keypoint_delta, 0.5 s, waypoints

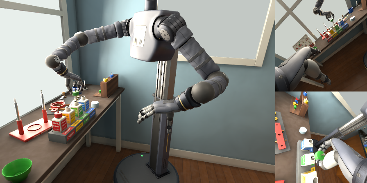R -368 369 1006, 4 100 -1, 74 -2 68, 30, tips 15 25 124, 23 69 125, 6 71 125, -10 43 56, -22 42 51. L 82 347 602, -25 96 8, 92 26 -29, 96, tips 15 12 123, 21 -106 124, 4 -106 125, -13 -107 122, -28 -104 102. Base. Camera 1362, 1 33 94, 100 -4 0

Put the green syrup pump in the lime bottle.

R500537501511500509489501488t502518496i499492498m500490497r500500500l500500500 L500500500 B500500500
